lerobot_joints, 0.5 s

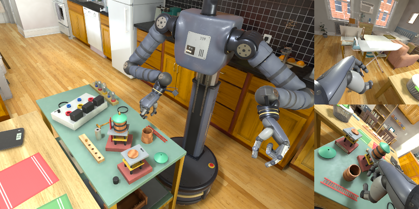R joints 23 32 -72 129 -8 -102 83, 366 -93 852, 4 -1 -100, 98 -21 4, 12, tips 17 27 106, 18 66 107, 6 43 74, -10 40 65, -21 39 59. L joints -12 59 14 128 17 -77 119, 498 461 1056, 72 -15 -68, -21 -98 0, 15, tips 15 -26 124, 15 -68 125, 6 -44 74, -10 -40 66, -22 -40 60. Torso joints 754. Base. Camera 1061 444 1547, -67 -47 -57, -60 80 6
{"right_j1.pos": 22.8, "right_j2.pos": 31.7, "right_j3.pos": -71.6, "right_j4.pos": 128.7, "right_j5.pos": -8.0, "right_j6.pos": -101.5, "right_j7.pos": 82.7, "right_grip.pos": 13, "right_thumb_x.pos": 17.1, "right_thumb_y.pos": 27.0, "right_thumb_z.pos": 105.9, "right_index_x.pos": 17.6, "right_index_y.pos": 65.8, "right_index_z.pos": 107.1, "right_middle_x.pos": 5.9, "right_middle_y.pos": 43.0, "right_middle_z.pos": 73.9, "right_ring_x.pos": -10.0, "right_ring_y.pos": 39.8, "right_ring_z.pos": 65.3, "right_little_x.pos": -21.0, "right_little_y.pos": 39.3, "right_little_z.pos": 58.8, "left_j1.pos": -11.9, "left_j2.pos": 58.7, "left_j3.pos": 14.1, "left_j4.pos": 128.4, "left_j5.pos": 16.7, "left_j6.pos": -77.4, "left_j7.pos": 118.6, "left_grip.pos": 15, "left_thumb_x.pos": 15.1, "left_thumb_y.pos": -26.0, "left_thumb_z.pos": 123.9, "left_index_x.pos": 15.5, "left_index_y.pos": -68.1, "left_index_z.pos": 125.1, "left_middle_x.pos": 6.1, "left_middle_y.pos": -43.6, "left_middle_z.pos": 74.4, "left_ring_x.pos": -10.1, "left_ring_y.pos": -40.1, "left_ring_z.pos": 66.0, "left_little_x.pos": -21.6, "left_little_y.pos": -39.6, "left_little_z.pos": 59.7, "t1.pos": 754.2, "forward.pos": 0.0, "left.pos": 0.0, "turn_left.pos": 0.0}

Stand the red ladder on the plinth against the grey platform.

{"right_j1.pos": 15.7, "right_j2.pos": 35.9, "right_j3.pos": -75.6, "right_j4.pos": 122.8, "right_j5.pos": -13.6, "right_j6.pos": -90.6, "right_j7.pos": 89.3, "right_grip.pos": 15, "right_thumb_x.pos": 17.0, "right_thumb_y.pos": 25.8, "right_thumb_z.pos": 106.4, "right_index_x.pos": 16.8, "right_index_y.pos": 68.6, "right_index_z.pos": 108.2, "right_middle_x.pos": 5.8, "right_middle_y.pos": 43.2, "right_middle_z.pos": 74.8, "right_ring_x.pos": -10.0, "right_ring_y.pos": 39.7, "right_ring_z.pos": 65.7, "right_little_x.pos": -20.7, "right_little_y.pos": 39.4, "right_little_z.pos": 59.2, "left_j1.pos": -11.8, "left_j2.pos": 58.8, "left_j3.pos": 14.1, "left_j4.pos": 128.4, "left_j5.pos": 16.8, "left_j6.pos": -77.6, "left_j7.pos": 118.6, "left_grip.pos": 15, "left_thumb_x.pos": 15.2, "left_thumb_y.pos": -25.8, "left_thumb_z.pos": 123.9, "left_index_x.pos": 15.3, "left_index_y.pos": -68.1, "left_index_z.pos": 125.1, "left_middle_x.pos": 6.1, "left_middle_y.pos": -43.4, "left_middle_z.pos": 75.1, "left_ring_x.pos": -9.5, "left_ring_y.pos": -40.1, "left_ring_z.pos": 65.8, "left_little_x.pos": -21.4, "left_little_y.pos": -39.5, "left_little_z.pos": 59.7, "t1.pos": 753.3, "forward.pos": 0.0, "left.pos": 0.0, "turn_left.pos": 0.0}
